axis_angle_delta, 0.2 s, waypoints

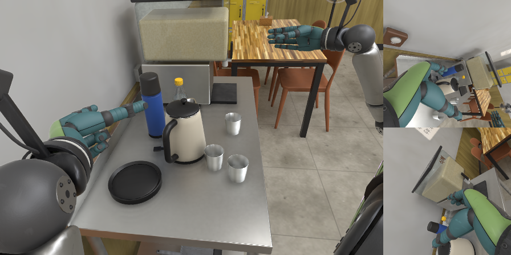R 530 -265 1269, 71 70 -6, 69 -71 -17, 96, tips 15 -12 123, 21 106 124, 4 100 125, -13 104 122, -28 104 103. L 438 326 1302, 30 -94 -12, -88 -33 35, 96, tips 15 12 123, 23 -106 124, 6 -106 125, -10 -39 68, -22 -39 60. Camera 85 456 1515, 63 -51 -58, -66 -75 -5

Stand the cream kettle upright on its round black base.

right position: 0.0 0.0 0.0; gripper: 7.4; index: -0.5 0.0 0.0; middle: 0.2 -5.4 -3.8; ring: 0.2 -6.3 -3.3; little: 0.6 -5.4 -0.4
left position: 0.0 0.0 0.0; thumb: 0.0 0.0 0.0; index: 0.0 0.0 0.0; middle: 0.0 0.0 0.0; ring: 0.0 0.0 -0.1; little: 0.0 0.0 0.0
